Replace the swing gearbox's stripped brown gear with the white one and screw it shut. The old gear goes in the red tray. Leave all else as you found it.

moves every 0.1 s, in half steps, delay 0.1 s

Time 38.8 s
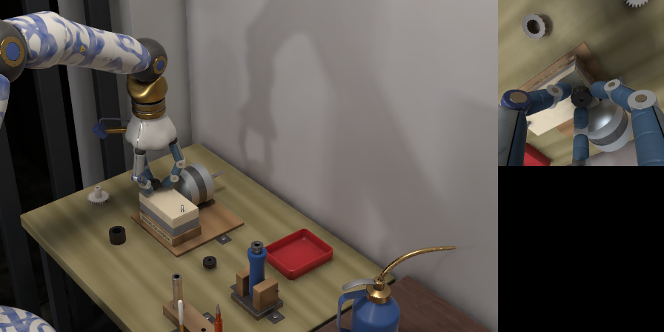C533 R454715568500600500543500590025t500480646i518510646m482511646e409621508

Rt500499500i501501500m504498500
R500500500500496500500m504498500
R500500500500476500500t500504498i495497498m503498498
R500500500500452500500t500509497i489494495m509495495
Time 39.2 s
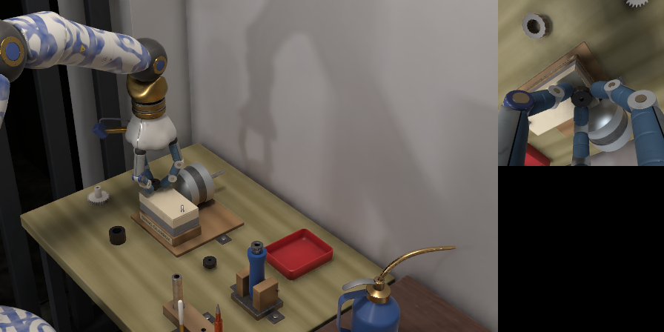C533 R454715568500600500540500592023t500480646i518511646m485509647e410620508

R498498501500422500500t500508498i491495496m508496496
R500498500500398500500t500508497i490493495m510495495e516496491
R500498500501388502500t500509496i489492495m512494494
R500498500501386502500t500510495i487491493m514493492
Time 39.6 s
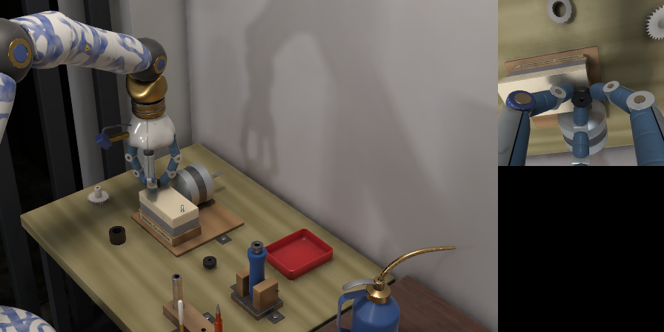C533 R454715568500600500491500600020t500483646i516510646m485508646e412620506

R500498500502384499500t500512494i485490492m515492491
R499498498502384499500t500513494i484489491m517491490
R499498498500384500500i483488490m517490490
R499498498500384500500t500513493e520500491
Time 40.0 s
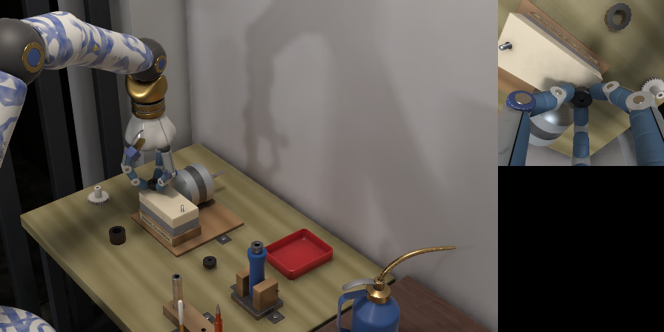C533 R454715568500600500421500561019t500483646i516510646m485508646e417619503

R499498498501384502500
R499498498501388502500
R501498497500408500500
R501498497500432500500
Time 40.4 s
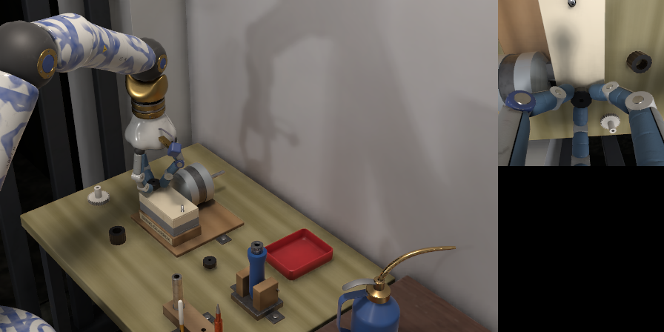C533 R454715568500600500401500483019t500483646i515510646m485508646e422619501

R501498497500464500500m519491489
R502498499500488500500
hold
hold
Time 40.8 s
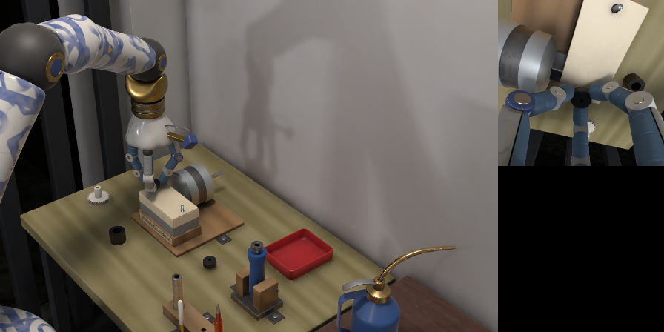C533 R454715568500600500412500453019t500483646i515510646m485508646e424619500

Rt500507497i492494496m509495495
R501496497t500499500i499500500m500499500
Ri501500500m499500500
R501500497t500499500i501501500m499501500
R500500500t500498499i502501499m499501499
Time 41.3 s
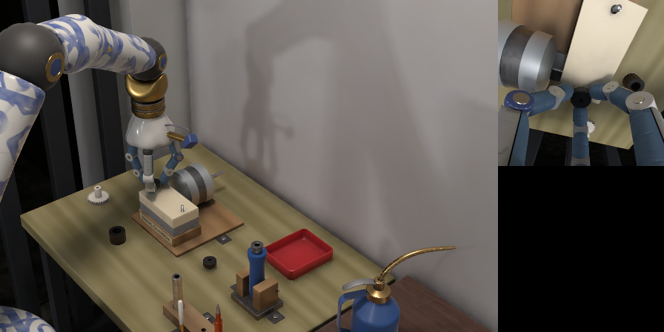C533 R454714568500600500412500453022t500481646i516511646m483509647e424619500

R500500500i502501499m499501499
Rt500493500i506503500m494504499
Ri506502501m494504500
Rt500495501m496503501
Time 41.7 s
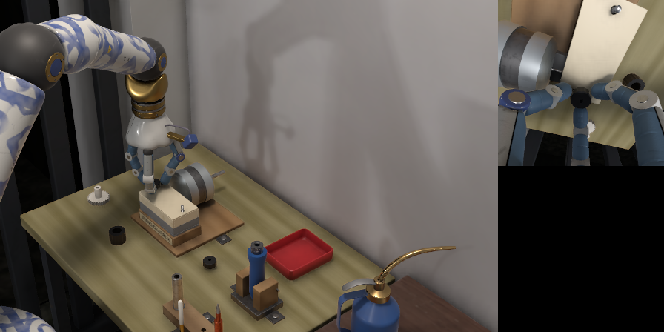C533 R454715568500600500411500454028t500478645i519512646m481510646e424619500

R498500501
R484500503
R468498506
R458498504
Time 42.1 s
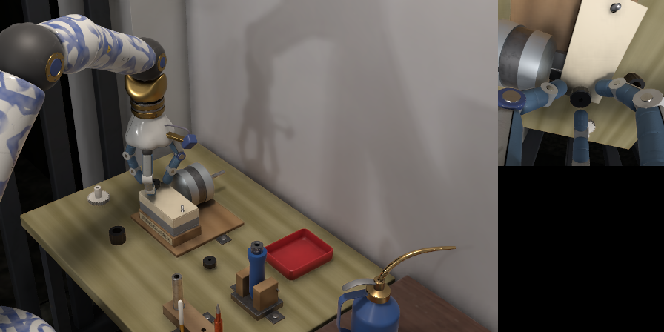C533 R453715568500600500411500454038t500473646i523513646m477513647e424619500

R456498496
R460500481
R473500464
R497500455t500505499
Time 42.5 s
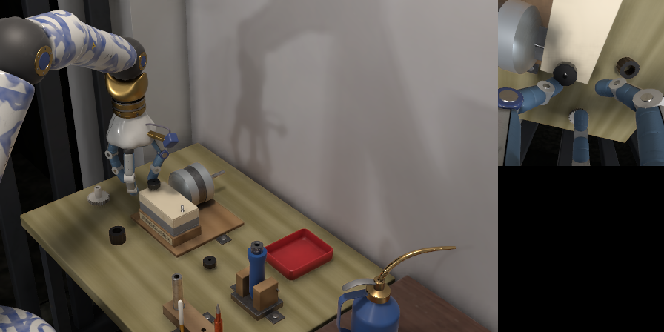C533 R444714567500600500412500453039t500471647i523513646m477513647e419615497

R521500460t500502500
R538502478e507496492
R543500498
R538500520500500500500t500495501
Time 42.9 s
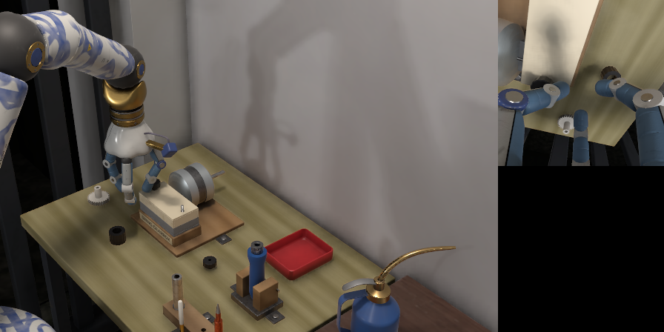C533 R447714561500600500412500453035t500477645i523513646m477513647e420613495

R524500538t500493502
R500500544t500492502
R474500540t500495501
R460500518
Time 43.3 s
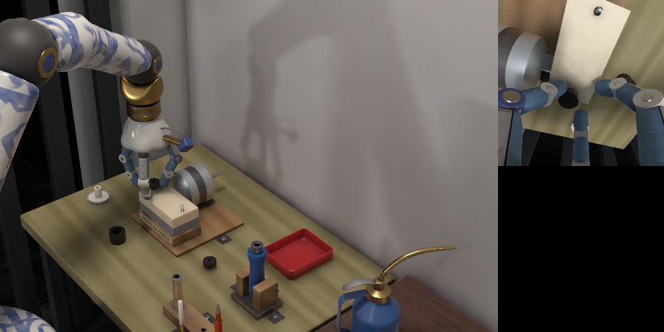C533 R452714566500600500411500454039t500471647i523513646m477513647e423617499

R456500496t500501500
R467500476t500503500
R483500462t500506499
R508500455t500506499
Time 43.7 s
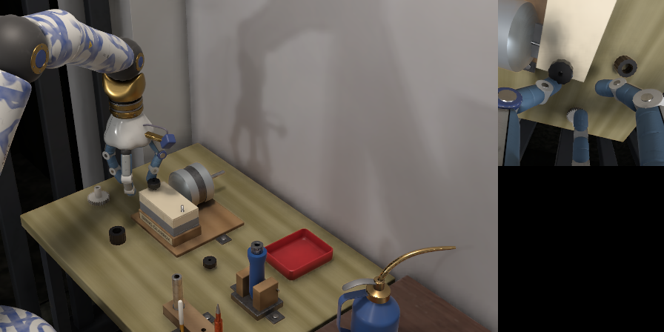C533 R443714567500600501412500452041t500469648i523513646m477513647e418614497

R531500462t500503499
R542500485
R545500506
R537500527t500495502
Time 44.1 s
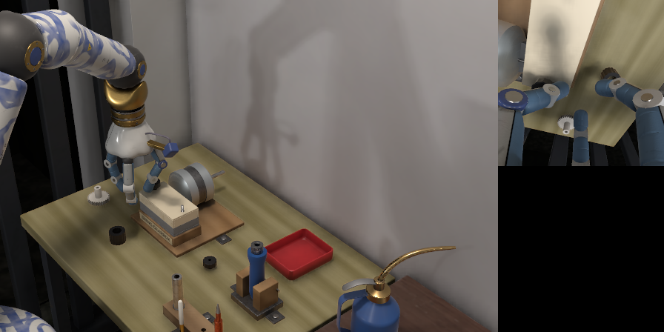C533 R447714561500600500412500453035t500477645i523513646m477513647e420613495

R519500542t500492503
R492500545t500491503
R467502535
R460500509t500499500
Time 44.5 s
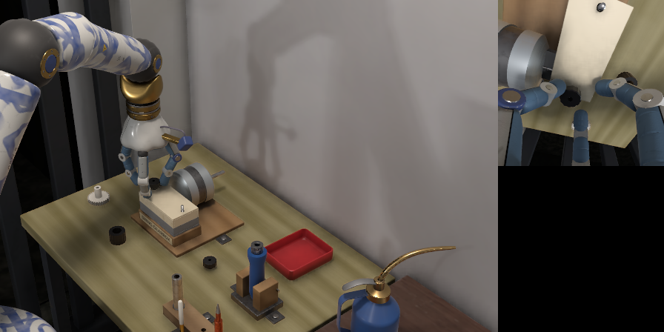C533 R452714567500600500411500454040t500470647i523513646m477513647e423617499

R459498488t500502499
R472498469
R489498457t500506498
R517500455t500506499
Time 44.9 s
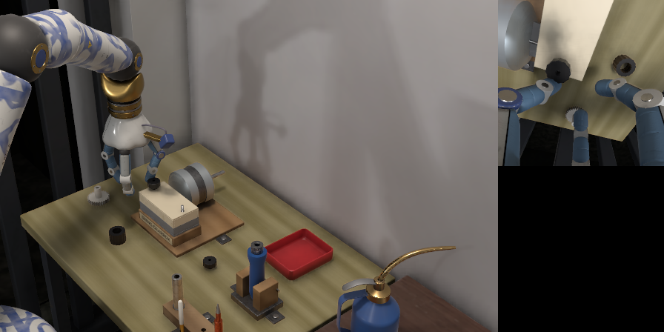C533 R443714567500600501412500453041t500468648i523513646m477513647e419615498

R537498470t500502500
R544500495e512508503
R542500516t500497501e515520518
R528500533t500494502e512526527
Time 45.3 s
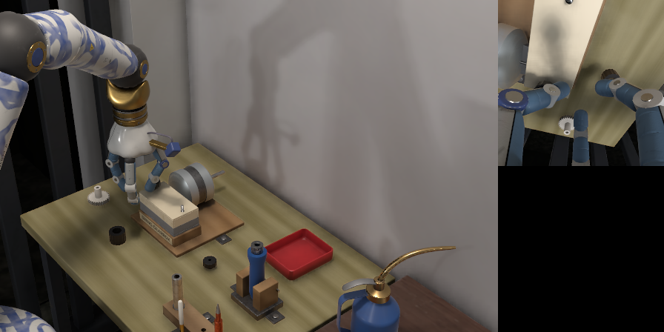C533 R448714561500600500412500453035t500478645i523513646m477513647e421613495

R509500544t500492502
R481500544t500493502
R464502527
R461498500
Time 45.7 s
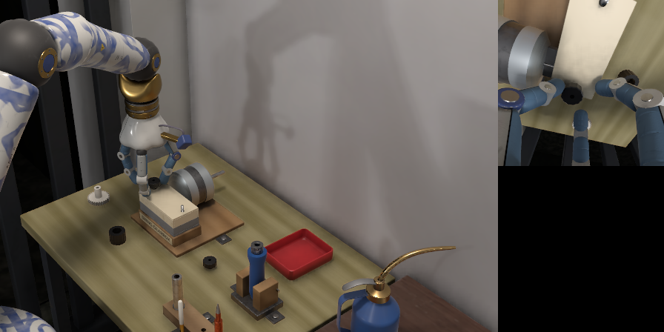C533 R451714568500600500411500454040t500470647i523513646m477513647e422617500

R463498482t500502499
R477498464t500504499
R499500454t500507498
R527500459t500505499
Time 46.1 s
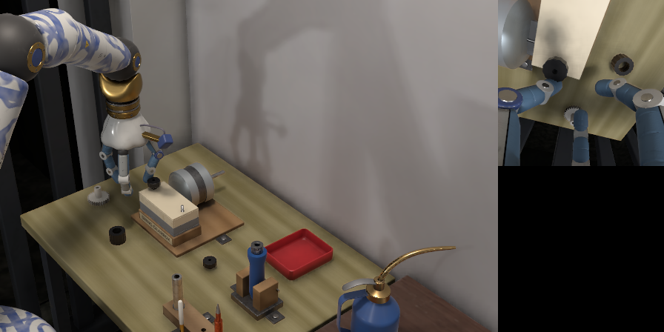C533 R443714565500600500412500452039t500472647i523513646m477513647e418613496

R540500477
R545500502t500498501
R540500521t500496502
R525500539t500493502
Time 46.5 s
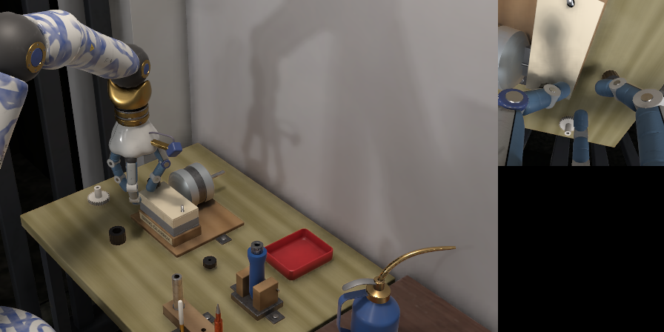C533 R450714561500600500412500453034t500479645i523513646m477513647e422615496

R501500546t500492502
R473500537t500496501
R462498517
R460500494t500501500
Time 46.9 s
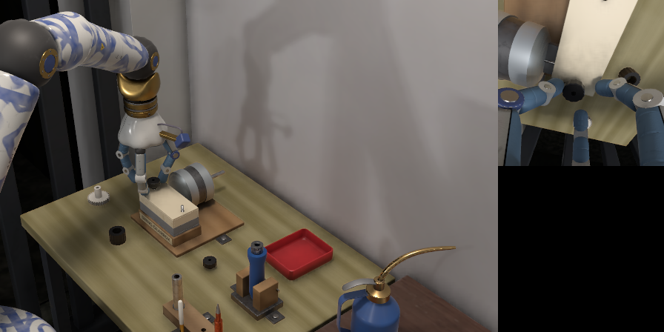C533 R449714569500600500412500453041t500468648i523513646m477513647e421617500

R468500473t500503499
R489498461t500503499
R511500456t500503499
R531500471
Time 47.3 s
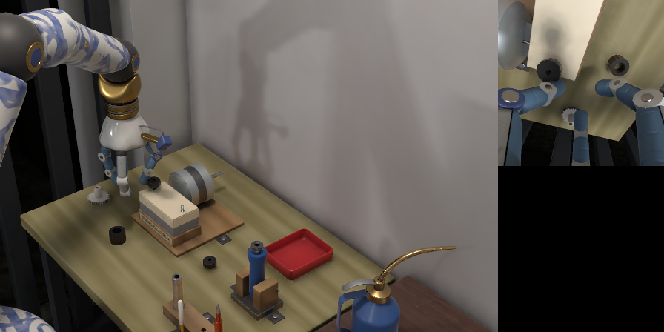C533 R443714564500600500412500453037t500474646i523513646m477513647e419613495

R543500487
R540500510t500497501
R536500530t500495502
R526500539e510526531
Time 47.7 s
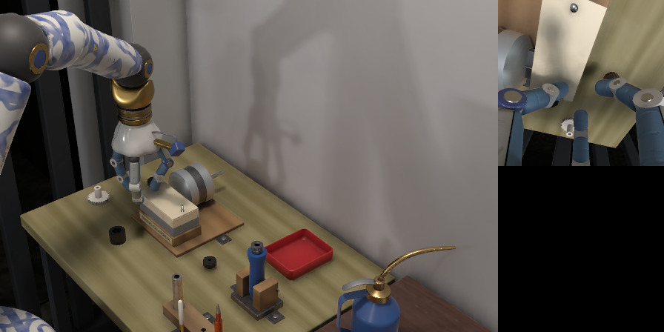C533 R450714561500600500411500454036t500476645i523513646m477513647e422614495

R517500536t500498501
R510500522t500501500
hold
hold
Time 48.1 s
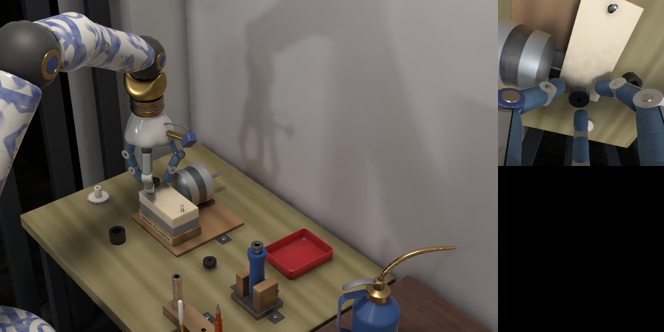C533 R454714568500600500412500453039t500471647i523513646m477513647e423619500

hold
Rt500504499i498499500m502499500
Rt500506499i496498500m504498500
Rt500506500m504498500
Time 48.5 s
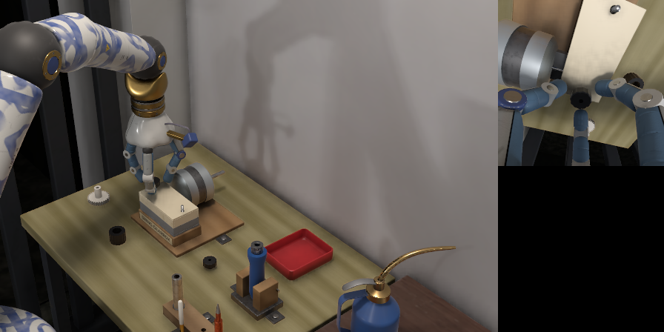C533 R454714568500600500412500453036t500474647i522513646m477513647e423619500

Rt500504500i496498500m504498500
Rt500504500i496497500m504497500
Rt500505500i496497500m504497500
Rt500505500i496497500m505497500
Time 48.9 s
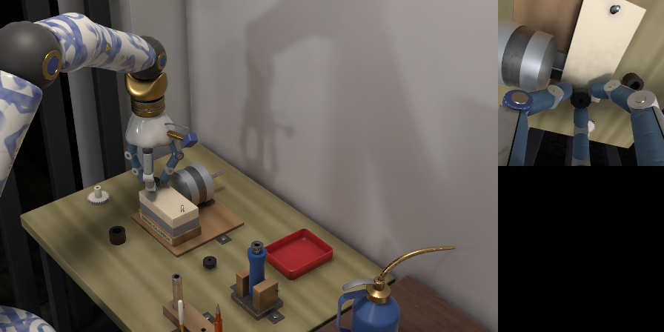C533 R454714568500600500412500453024t500481646i517510647m482510647e423619500

Rt500499500i496498500m505498500
Rt500504498i495497497m505497497
Rt500510495i488494493m512493493
Rt500516492i482490489m518490488
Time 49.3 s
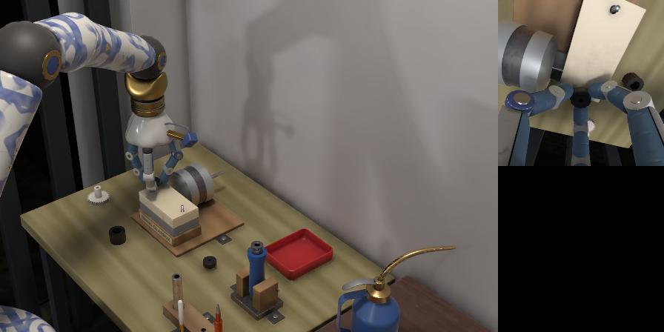C533 R454714568500600500412500453020t500482647i516508647m484509647e423618500

Rm519490489
R500498500500498500500
R500498500500492500500i482491490m518489489
R500496500500484500500
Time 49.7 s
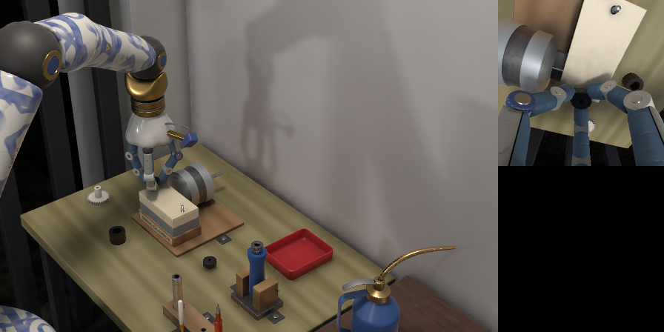C533 R454714568500600500412500452018t500483646i515508646m485509646e423619500

R500496500500474500500
R500496500500468500500
R500496500500470500500
R500496500500476500500
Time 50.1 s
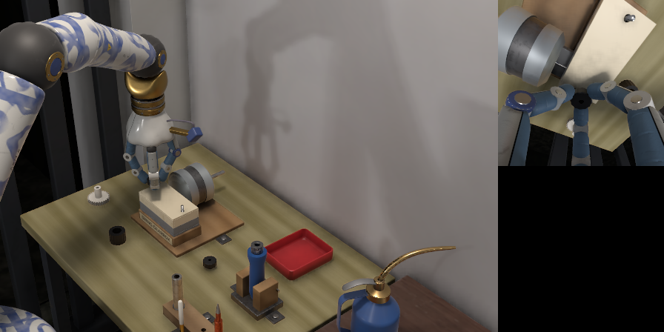C533 R454713568500600500424500435018t500483646i515508646m485509646e425618499

hold
hold
hold
R500488500
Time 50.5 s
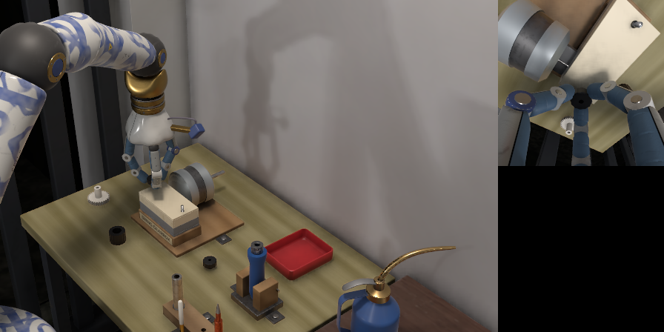C533 R454713568500600500428500431018t500483646i515508646m485509646e425618499

R498474501i482492490m517488489
R494464507
R490464516
R476486539500502500500
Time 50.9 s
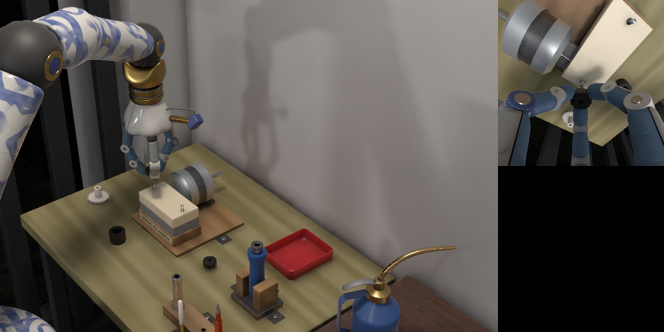C533 R454707569500600500428500431018t500483646i515508646m484508646e424617498

R464516560
R457546570500502500500
R459564565500504500500
R465574553
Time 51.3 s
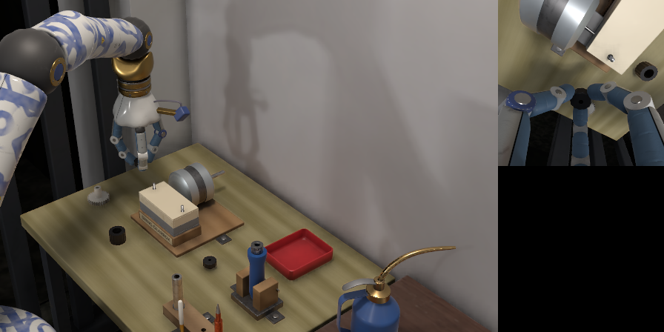C533 R446712581500600499427500432018t500483646i514508646m484508646e423624506

R472576544
R482562528503502501500
R491546515
R498534505
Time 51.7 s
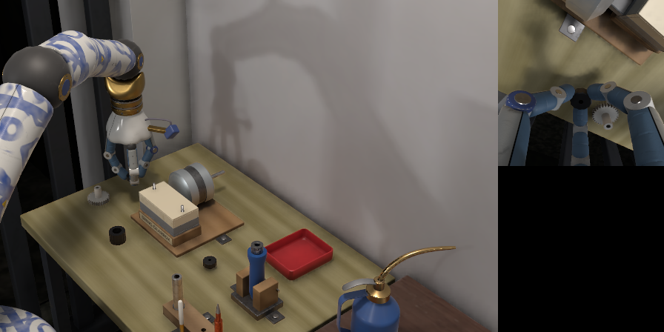C533 R441727589500600500425500433018t500483646i514508646m484508646e422636516

R499526503
R499520498
R499514498t500510495i487494493m514491492
R502508499t500504499i495498498m505497498
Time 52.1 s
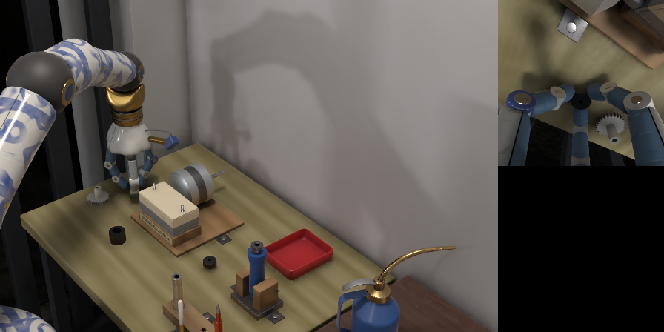C533 R441731590500600500425500433018t500483646i514508646m484508646e422637517

R500504500t500499500i501500500m499500500
Rt500499500i501500500m499500500
R500500500t500498500i501501500m499501500
Rt500498500i502501500m499501500
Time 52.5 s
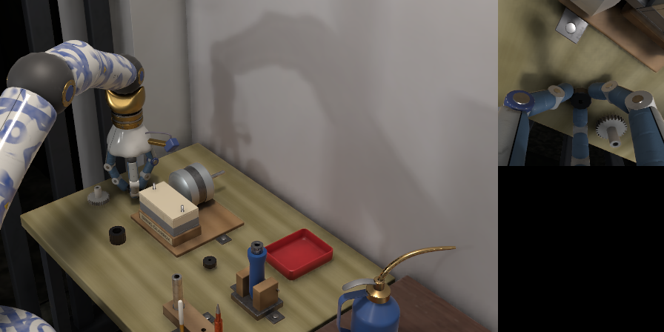C533 R441732590500600500425500433022t500481646i516509646m482509647e423638517

Rt500494500i505503500m495503500
Ri505503500
R500488500
R500472500m499501500
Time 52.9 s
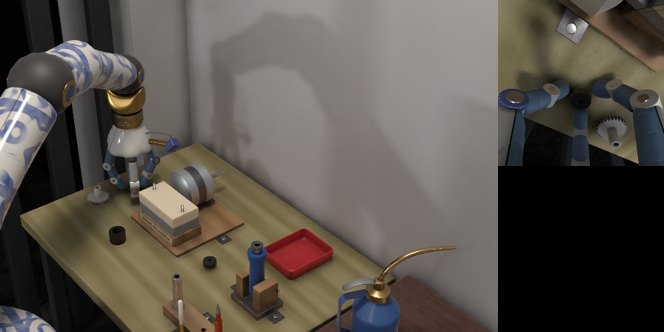C533 R441732590500600500425500433033t500476646i521512646m478512647e423638517

R501450497t500494501i506503501m496503500e488478492
R502434495500502500500t500489501i510506501m491506500e487472486
R508420483t500484500i514508500m487508500
R519414469t500483500i515509500m485509500
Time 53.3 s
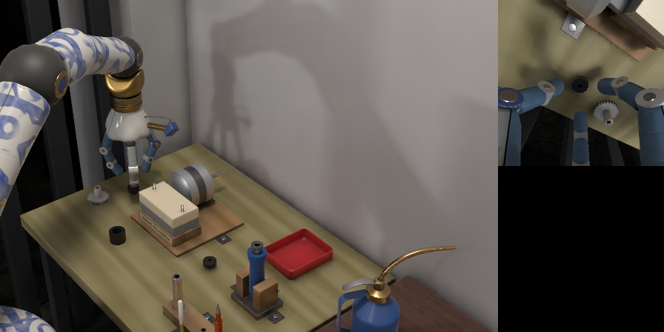C533 R441721589500600500425500434049t500467647i528516647m472516647e421634515

R530422449500502500500t500483500i516509500m484509500
R538438430t500486500i513508500m487508500
R546462417498502501500
R548482412
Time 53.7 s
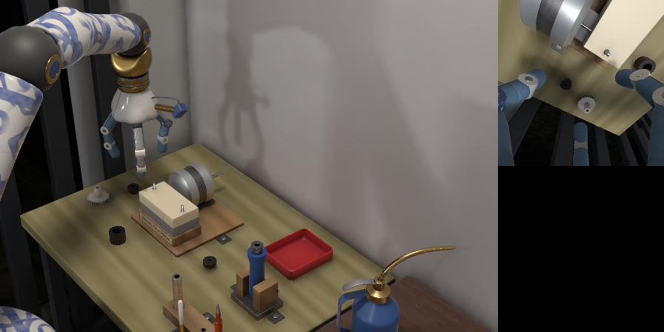C533 R448706577500600501424501435089t500447647i545526647m455526647e422622505

R549500414498502501500
R544510418497504499500
R536516435
R524516456
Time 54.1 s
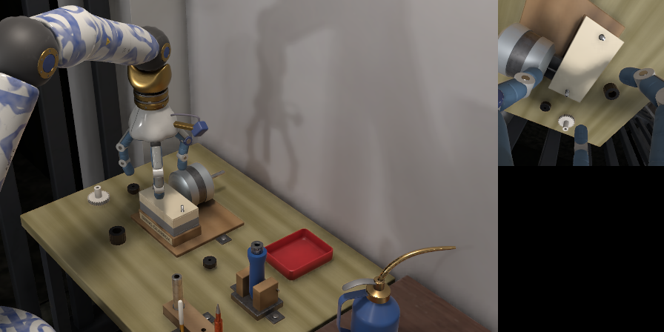C533 R458707560500600500423500437094t500445647i548528647m453527647e424614493

R513512476500500500500
R505506491
hold
hold
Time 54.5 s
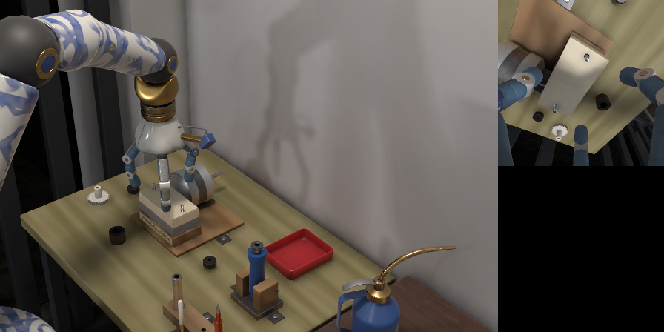C533 R460709555500600500423500437094t500445647i548528647m453527647e425612490

R500506500
R500516500
R500526500
R498532501
R500528500
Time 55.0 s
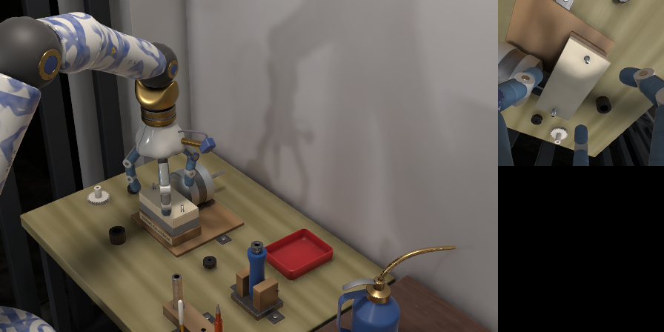C533 R460712555500600500423500437094t500445647i548528647m453527647e426613491

R500522500e499506512
R500518500
R500514500
R500510500
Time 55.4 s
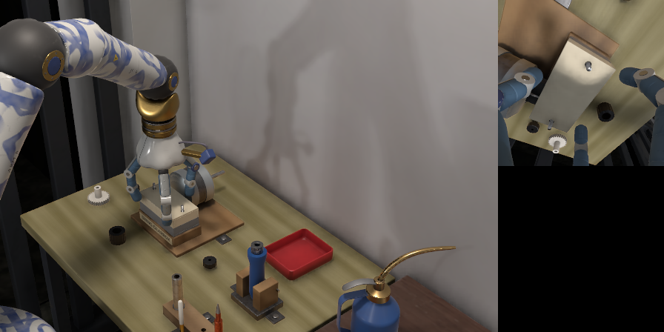C533 R460717555500600500423500437094t500445647i548528647m453527647e426615493

R500508500t500503500i498499500m502499500
R500506500t500508500i493496500m507496500
Rt500512500i490494500m510494500
Rt500511500i490494500m510494500
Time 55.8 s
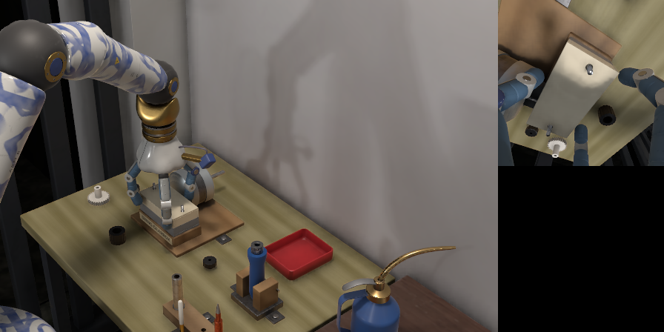C533 R460719556500600500423500437089t500448647i545526647m455526647e427615494

Rt500500499i499499500m501499500
Rt500505499i494496499m505497499
Rt500511498i488492497m512493497
R500500500t500514497i484490496m515490496
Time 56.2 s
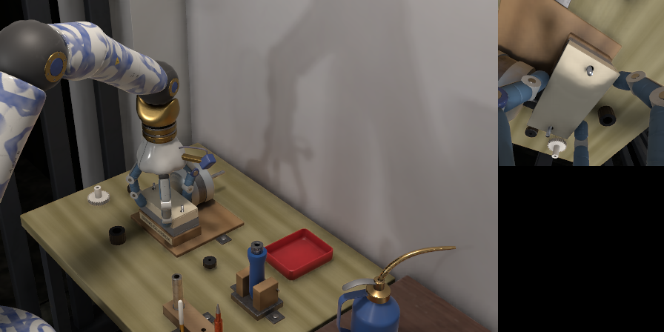C533 R460719555500600500423500437075t500453647i539523647m462523647e427615494

Ri487491497m512491497
Rt500518497i486488497m512490497
Rm512489497
Rt500517497i488488497
hold
R500496500i488487496m510488497
R500488500
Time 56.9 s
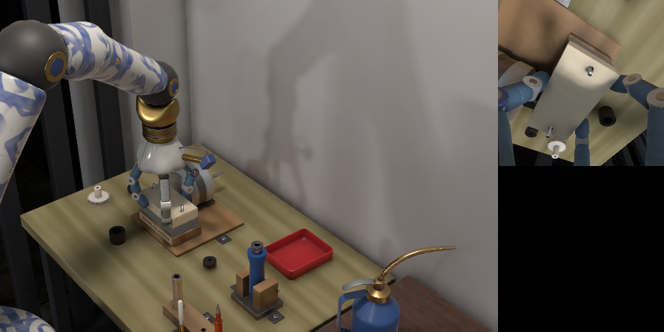C533 R460719555500600500423500437069t500454646i535522646m466521646e427615494

R500476500
R500470500i489486496m510488497
R500466500
R500468500
